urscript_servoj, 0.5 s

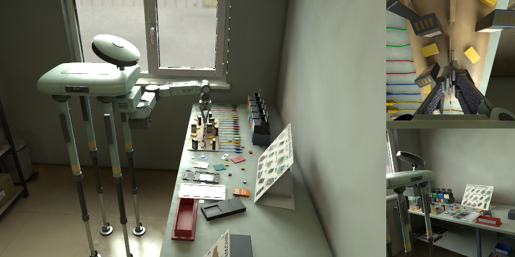R joints -93 95 88 86 85 92 98, 593 439 832, 0 0 -100, -100 2 0, 2. Torso joints 609. Base. Camera 639 -1603 1809, -6 89 -46, 100 6 0
servoj([-1.6288, 1.6587, 1.5356, 1.4986, 1.4816, 1.6094, 1.7181])
rq_move(251)
set_torso([0.609])
set_base([0.000, 0.000, 0.0000])

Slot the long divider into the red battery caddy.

servoj([-1.6406, 1.7682, 1.4298, 1.5666, 1.3688, 1.7044, 1.6358])
rq_move(255)
set_base([0.000, 0.000, -0.0001])
